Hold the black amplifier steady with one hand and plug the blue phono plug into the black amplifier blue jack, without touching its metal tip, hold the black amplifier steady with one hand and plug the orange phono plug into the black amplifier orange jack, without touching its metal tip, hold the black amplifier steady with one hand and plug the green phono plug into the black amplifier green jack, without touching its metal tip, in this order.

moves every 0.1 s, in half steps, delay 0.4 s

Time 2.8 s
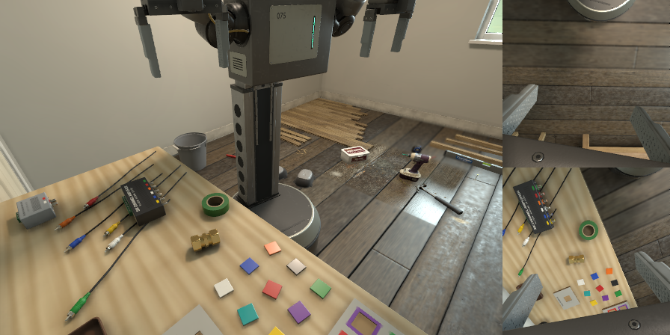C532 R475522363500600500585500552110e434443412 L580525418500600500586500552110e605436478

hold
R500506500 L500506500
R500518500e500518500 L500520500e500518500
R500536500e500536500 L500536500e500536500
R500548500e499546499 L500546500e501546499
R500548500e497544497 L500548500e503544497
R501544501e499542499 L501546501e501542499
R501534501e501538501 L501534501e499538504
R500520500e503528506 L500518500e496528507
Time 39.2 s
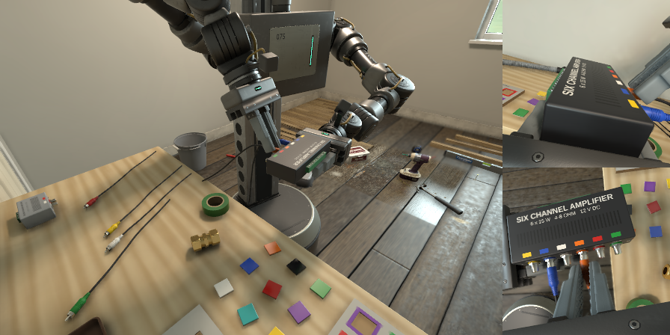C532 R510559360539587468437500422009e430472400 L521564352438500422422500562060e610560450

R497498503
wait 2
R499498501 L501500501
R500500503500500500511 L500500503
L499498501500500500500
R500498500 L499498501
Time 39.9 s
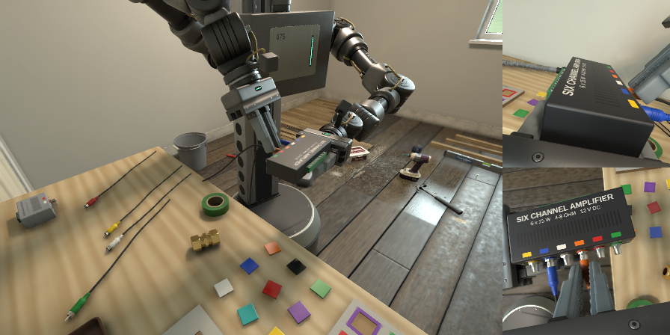C532 R510559360539587468437500422009e431472400 L521564352437500422422500563060e611560450

R500498500
R500494500
R497476503
R492456500500504500500
R469460483500518500500
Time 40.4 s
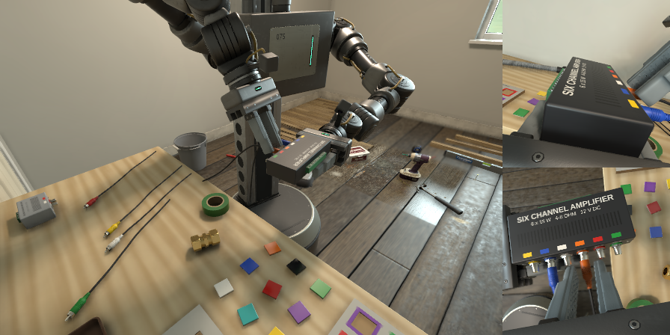C532 R510559360539587469437500422020e431472400 L521565352438501422422500562060e611560450

R444480463500532500503
R424498444500546500500
R409510434500554500500
R403514431500558500500
R402516430499558501500
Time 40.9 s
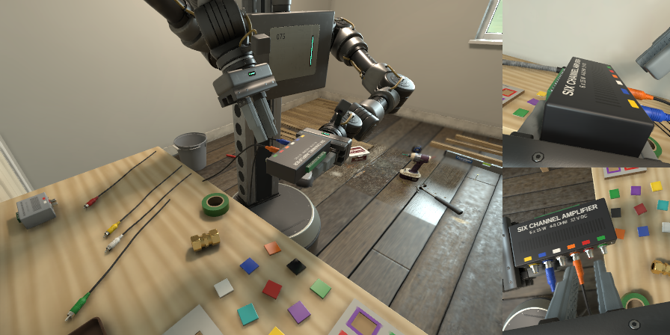C532 R504552356535587464428500430020e427469405 L521564353438500422422500562060e611560450

R400520429499556501500
R399528427499554501500
R402536430499546501500
R402544433499542501500
R405552436499536501500
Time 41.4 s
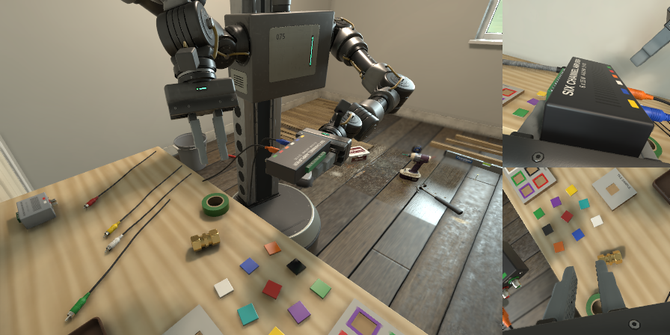C532 R475556335510587451402500480023e423473405 L521564352438501422422500562060e611560450

R410556438499528501500
R413564438499522501500
R416566441500518500500
R422564446500516500500
R429558450497514500500
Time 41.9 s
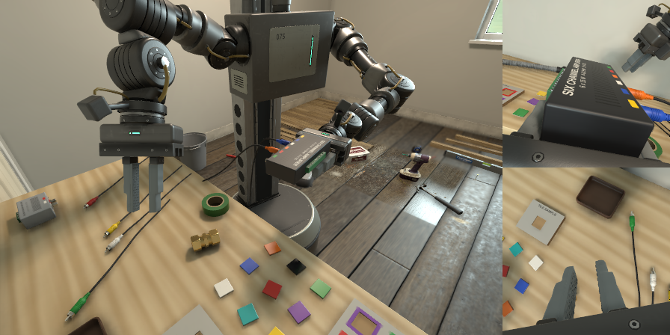C532 R453568319495587451401500511023e423482399 L521564352438501422422500562060e611560450

R447544463497510500500
R463530475499506501500
R484514488
hold
hold
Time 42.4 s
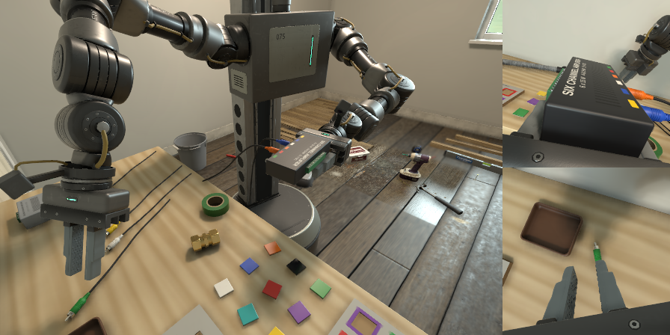C532 R432585305487587452403500526023e425494391 L521565352438501422422500562060e611560450

hold
hold
R500514500
R500530500
R500534500
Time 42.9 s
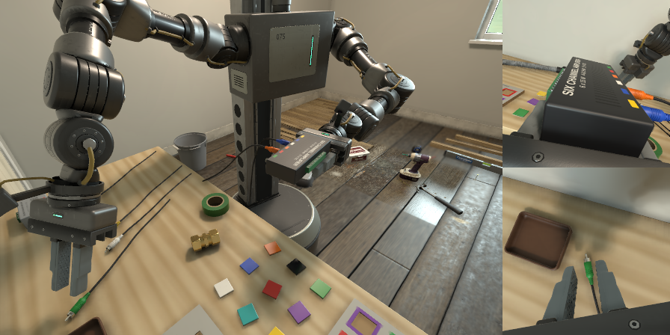C532 R431586304487587452403500526023e425495390 L521564352438501422422500562060e611560450

R501530501
R501524501
R501518501
R500510500
hold
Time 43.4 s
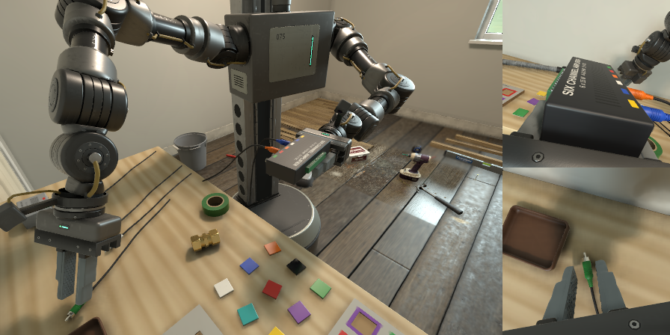C532 R431594304487587452403500526023e426499388 L521565352438501422422500562060e611560450

hold
R501498501500500500493
hold
hold
hold
R499498501500500500483
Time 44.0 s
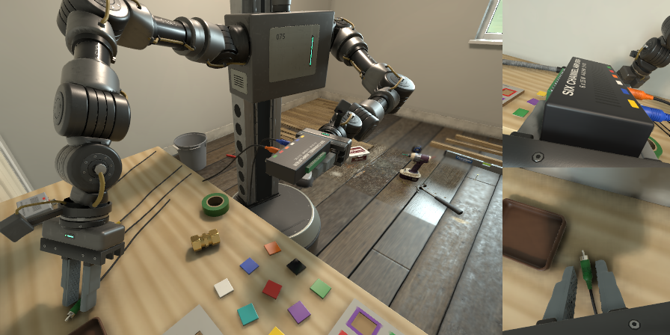C532 R431596304487587452403500526023e427501388 L521564352438501422422500562060e611560450

hold
hold
hold
hold
hold
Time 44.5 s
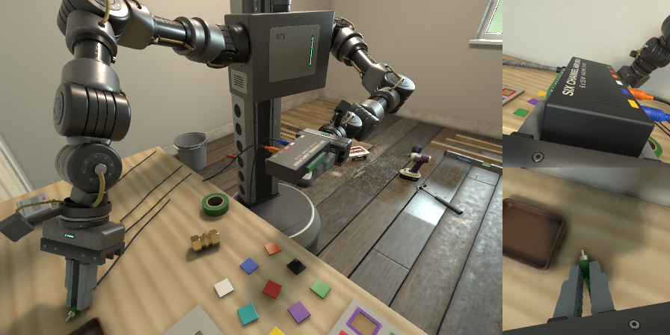C532 R431596304487587452403500526009e427501388 L521564352438501422422500562060e611560450

R504480504500498500500
R513458509500496500500
R530442524500488500500
R549436539500482500500
R562430548500476500500e471460538
R569422555500472500500 Le501496499
R575422560500470500500
R578424563500468500500
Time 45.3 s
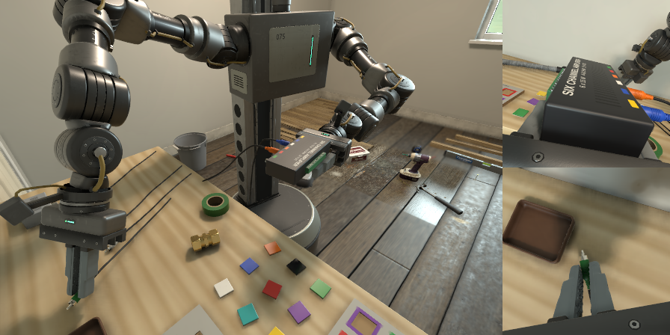C532 R437585308491587451402500518009e423493393 L521564352438500422422500562060e610560450

R583432564503464500500
R588438566503460500500
R590450570503456500500
R594458574501450499500
R597468577500446500500
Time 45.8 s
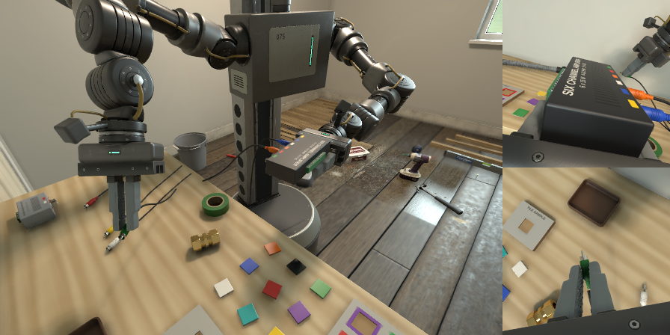C532 R457565324505586450401500489009e417482403 L521564352438500422422500562060e611559450

R599476578500444500500
R597482577501446499500
R590488573501448499500
R572502554501458499500
R555516531501472499500
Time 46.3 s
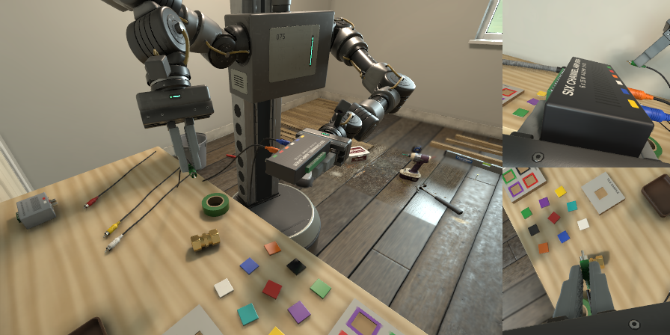C532 R482554344526586457416499446009e417475409 L521564352438501422422500562060e611559450

R537530509503486500500
R522534496
R510522495
R501508499499500499500
hold
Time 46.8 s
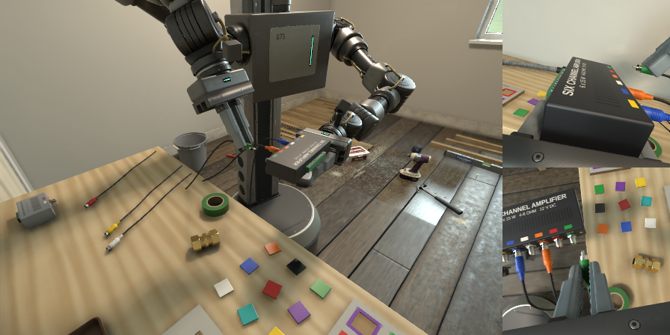C532 R499556355538587468437500422009e422473406 L521564352438501422422500562060e611559450

R500498503
hold
hold
R503500500
R506500497
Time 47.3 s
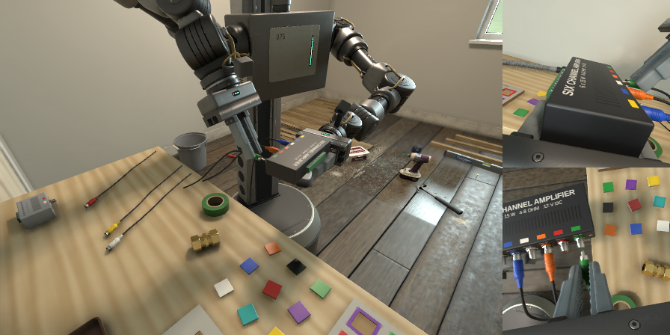C532 R501559355539586468437500422009e423475404 L521564352438501422422500562060e611559450

R507500495
R507500495 L499498501
R508498494 L496496504499502501500
R507498495 L495496506
R508500497 L493496507499504501500
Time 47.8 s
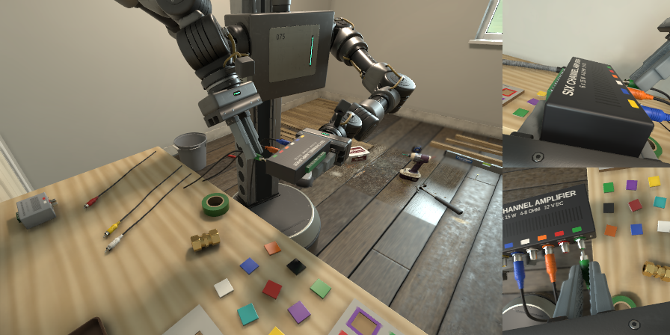C532 R502560354539587469437500422009e424474403 L521564352438501422422500562060e611559450

R507500495499500499500
L492496506
hold
hold
hold
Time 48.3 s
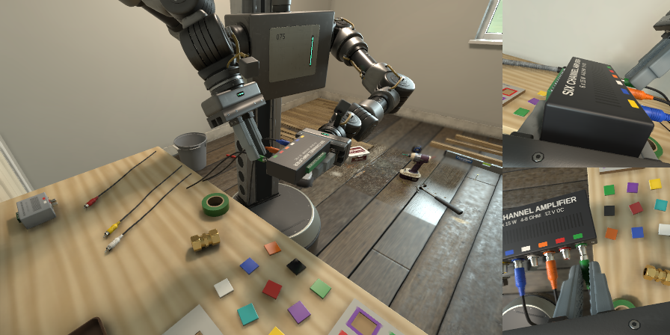C532 R503560353539587469438500422009e426474402 L521565352438501421421500562060e611559450

R507498498 L489496509497508500500
R508498497 L485496511497510500500
R510498495497500497500 L482494514
R511498494 L478494515497512500500
L474494517
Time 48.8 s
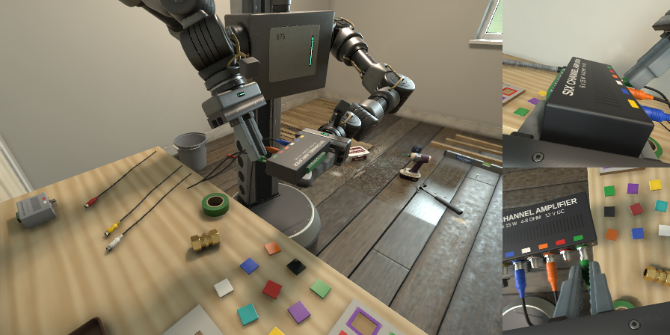C532 R503559353539587469438500422009e426474402 L521565352438500421421500562060e611559450

R511498494 L473494518497514500500
R511498494 L477494517
R512498492497500494500
R514498491
L477494514
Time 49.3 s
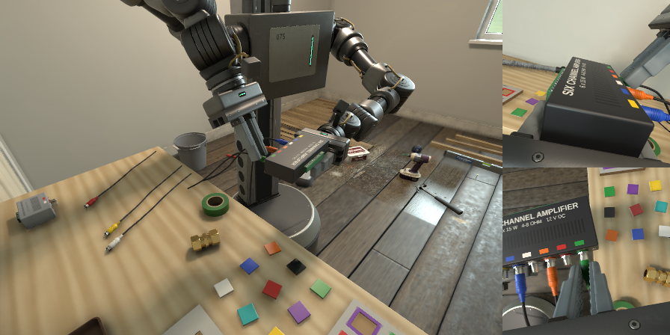C532 R503560353539587469437500422009e427473402 L520565353438501422422500562060e610559450

hold
L478494515
R511496494497498497500 L485494511497510500500
R507496495499500499500 L492496506499506501500
R504498498 L496496502499504501500
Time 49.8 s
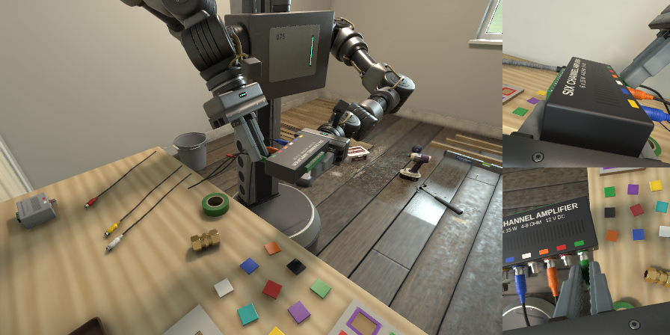C532 R504560352539587469437500422009e427474402 L521565353438501422422500562060e611559450

R503498500499500499500 L503498497500502500500
R500500500 L506498497500500500500
R499500501 L507500495500498500500
R497500503501500501500
hold
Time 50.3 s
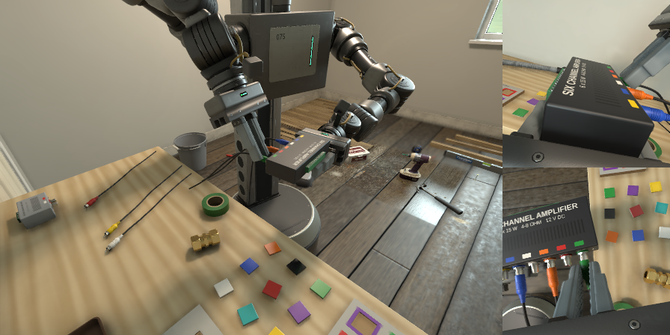C532 R504559352539587468437500422009e427473402 L521564352438500422422500562060e611559450

hold
R500498503500500500500 L503498500500498500500
R500498503500500500511 L500498503
hold
L499498501500500500500
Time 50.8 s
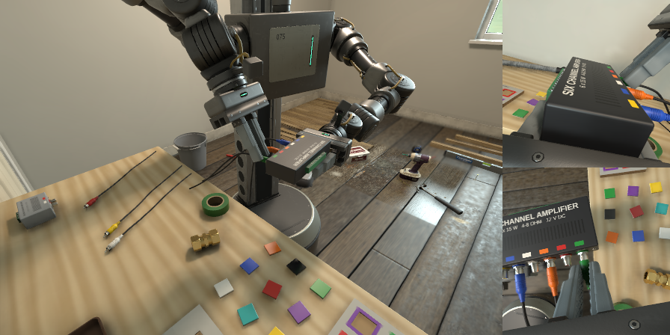C532 R504559352539587469438500422009e427473402 L521564352437500422422500563060e611559450

R500500500 L500498500
R500496500
R499474501
R497454503501504499508
R502452504508522497500
R510462501517542496511
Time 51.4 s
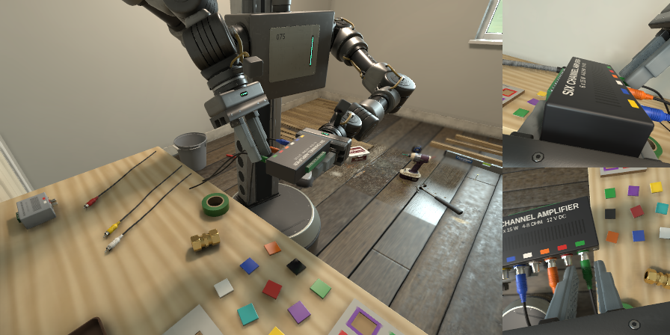C532 R504559352539587469438500422020e427473402 L521564352438501422422500562060e611559450

R514480496522554493500
R517492493525560493509
R515498495525560493500
R517498496525560493510e542492484 L499498501
R515500498525562493500e533508476
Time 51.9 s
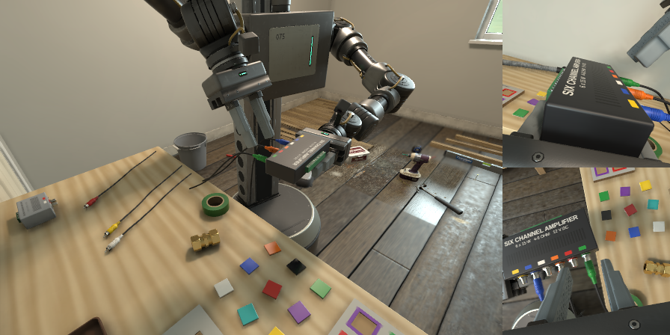C532 R505549352535588468422508437039e432466405 L521564352438501422422500562060e611559450

R517500496525562493510e533508476
R517500496525562493500e534504480
R518498498525562493509e530514476
R520498499524562492500e527516476
R517498499522558493505e527508482
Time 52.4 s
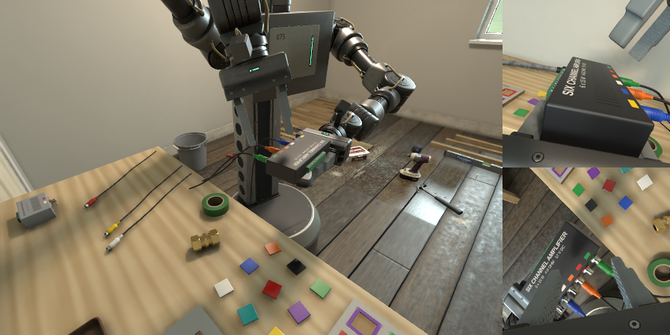C532 R509549351524593474403523493065e442465400 L521564352438501422422500562060e611559450

R514498499518546495500
R511498499514532496500
R504500501507518498500
hold
hold
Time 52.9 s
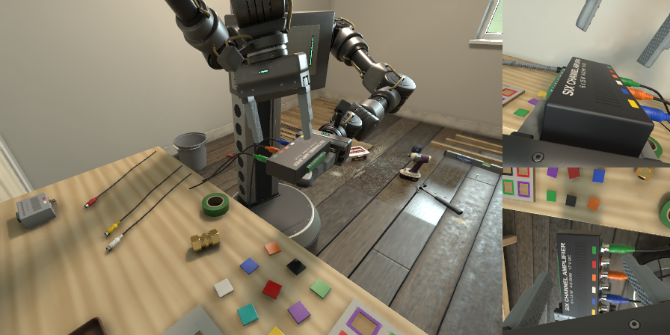C532 R514549350518597484419524554083e450467394 L521564352438501422422500562060e611559450

R500498500500500500500
hold
hold
R503518500
R507536498
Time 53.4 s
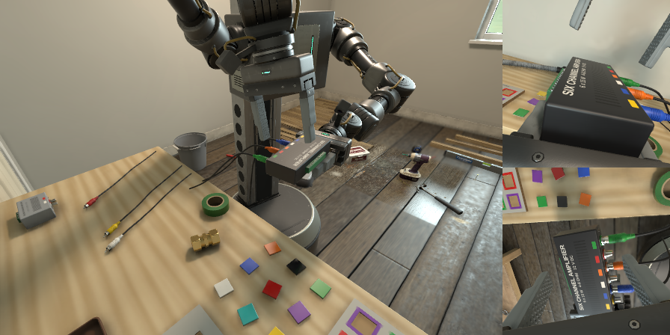C532 R515549350518597486424523561083e451467394 L521564352438501422422500562060e611559450

R507542495
R507536495
R506532497
R506524497
R504516498
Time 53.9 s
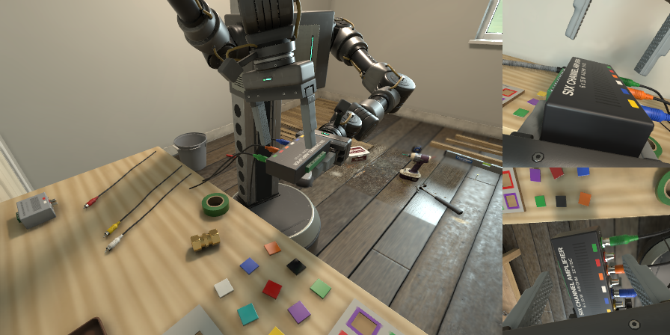C532 R516555349517597486424522561083e453470392 L521564352438501422422500562060e611559450

hold
hold
R499498501500500500497
R499498501
hold
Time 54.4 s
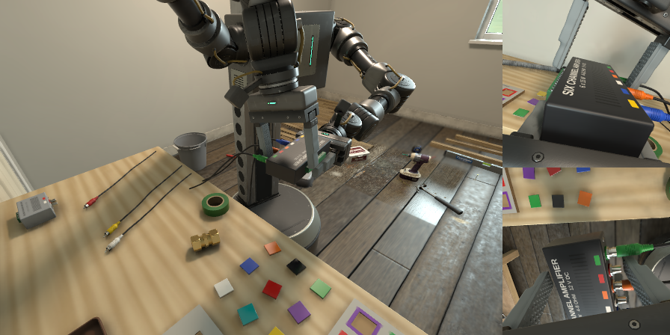C532 R517561348517597486424522561083e454473389 L521565352438501422422500562060e611559450

R500498503500500500460
R501498501500500500460
R501500501500500500490
R500500500500500500490
R500500500500500500490
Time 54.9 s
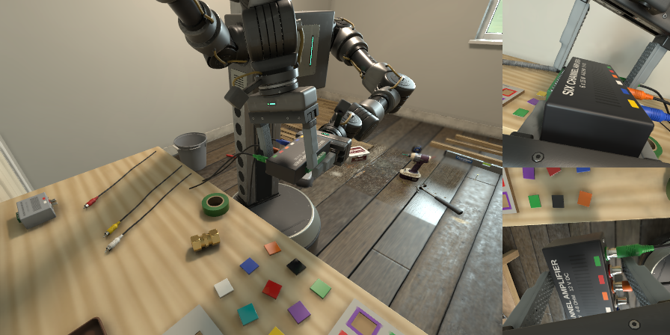C532 R517561348517597486424522561074e454473389 L521565352438501422422500562060e611559450

hold
hold
hold
hold
hold
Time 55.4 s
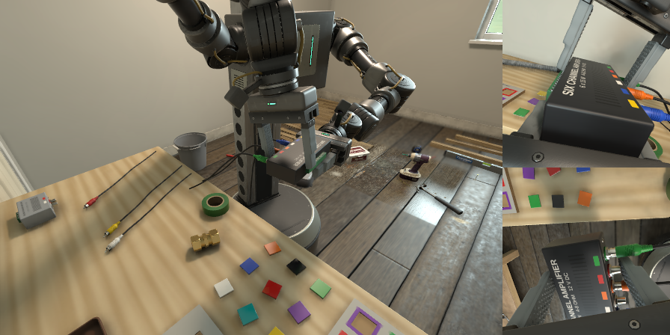C532 R517561348518597486424522561074e454473389 L521565352438501422422500562060e611559450

hold
L499498501499500501516
hold
hold
L501500501
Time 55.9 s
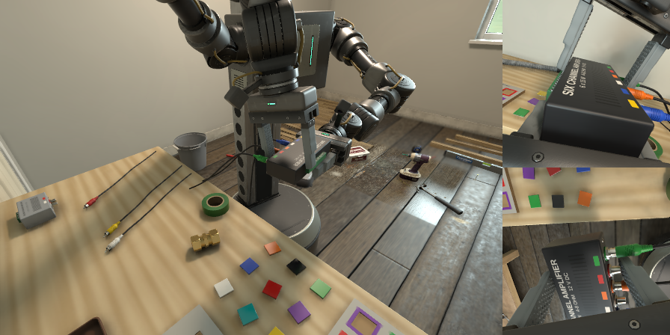C532 R517561348517597486424522561074e454473389 L521565352438501422422500562060e611559450

R493494493 L509504511
R477488474 L520512526
R460488467500506497500 L533514541
R446492473499516499500 L545508554
R436496493500530500500 L550502564
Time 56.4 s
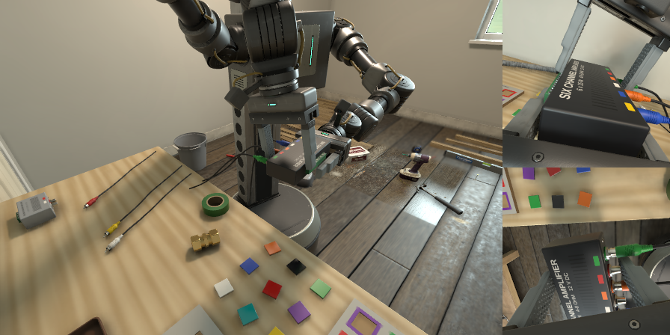C532 R517561348517597486424522561074e454473389 L521564353438500422422500562076e611560450

R436502517500542500500 L549500565
R431510532500550500500 L545500557
R431514538500550500500e440518516 L535500545
R431514538503550500500 L523502529
R432514536503550500500
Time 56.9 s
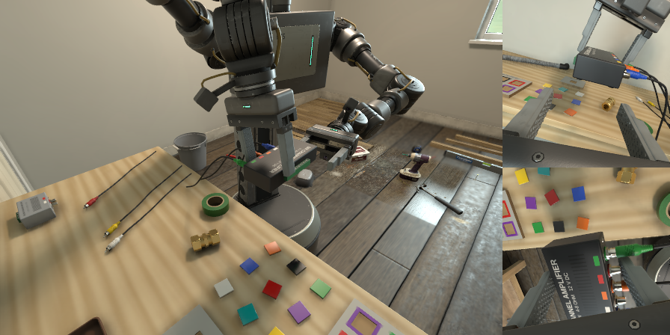C532 R502560343515597482438523575074e444474392 L533566367438500421421500562076e628563459

R431514538501550501500
R431514538500550500500
R433514539500550500500
R433514539501550501500e463504526
R434514537501550501500e469494529 Le503492497
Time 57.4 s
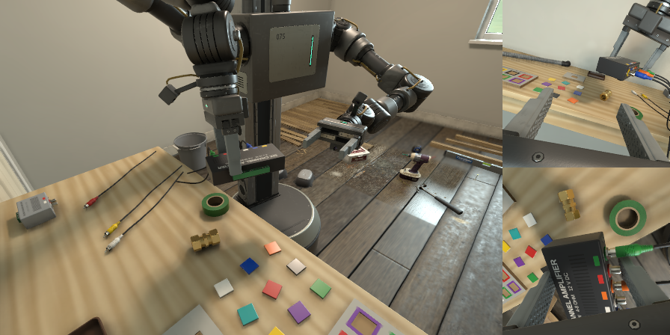C532 R483564353505597478480523595074e429478397 L538567374438500422422500562076e634564464

R433514539500550500500e471488533 L501498501
R433512539501550499500e473484535
R434512540501550499500e472490534
R433514539500550500500e475492534
R433516539500550500500e475494534
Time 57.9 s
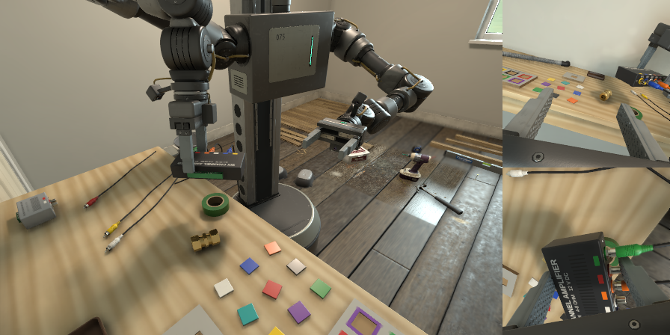C532 R465569363494597478526523594074e418480404 L538567374438500422422500562076e634563463

R431520535501548501500e478492531
R432526528500546500500e476504527
R437534516500536500500e472522516
R448544501500524500500
R458550487500514500500
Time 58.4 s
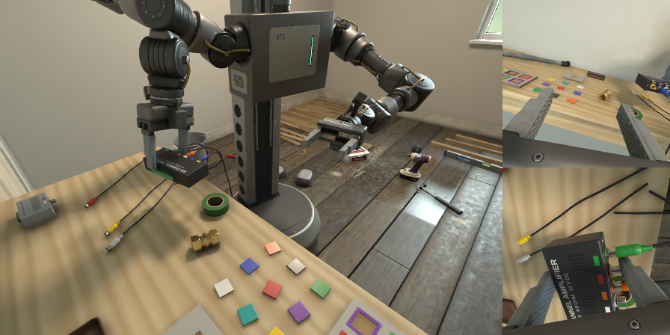C532 R446574373485598484566522572074e411478413 L538567374438500422422500562076e635563463

R468552479
R478542483
R488530489
R496522496
R500520497
